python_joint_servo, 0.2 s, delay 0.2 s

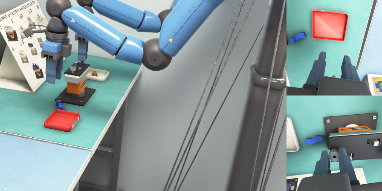R joints -19 26 83 0 -109 -167, 559 -54 1003, 0 0 -100, -10 99 0, 20. L joints 4 22 93 0 -114 170, 560 249 1026, 3 0 -100, 10 100 1, 32. Torso joints 805. Base. Camera 120 1462 1541, 11 -91 -39, -98 -17 12
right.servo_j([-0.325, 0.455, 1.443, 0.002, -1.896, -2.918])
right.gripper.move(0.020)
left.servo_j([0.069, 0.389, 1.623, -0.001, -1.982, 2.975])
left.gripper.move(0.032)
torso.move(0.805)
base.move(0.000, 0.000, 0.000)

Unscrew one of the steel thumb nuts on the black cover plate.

right.servo_j([-0.325, 0.455, 1.440, 0.002, -1.895, -2.910])
right.gripper.move(0.035)
left.servo_j([0.069, 0.389, 1.622, -0.001, -1.982, 2.975])
